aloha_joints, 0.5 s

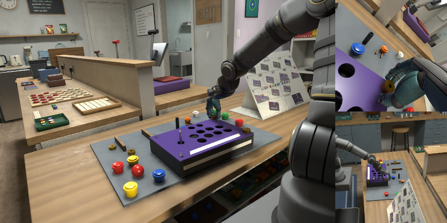R joints 75 19 59 115 -33 20 18, 500 -142 77, -1 -1 -100, 97 -24 -1, 29, tips 13 18 104, 20 61 106, 5 60 105. Torso joints 447. Base. Camera -64 377 358, 83 -47 -31, -51 -86 -6
[1.315, 0.335, 1.025, 2.010, -0.577, 0.351, 0.315, 0.36, 0.013, 0.018, 0.104, 0.020, 0.061, 0.106, 0.005, 0.060, 0.105, 0.447, 0.000, 0.000, 0.000]

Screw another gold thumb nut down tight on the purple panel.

[1.508, 1.047, 1.447, 1.663, -0.593, 0.914, -0.813, 0.38, 0.013, 0.018, 0.104, 0.020, 0.061, 0.106, 0.006, 0.061, 0.106, 0.448, 0.000, 0.000, 0.000]
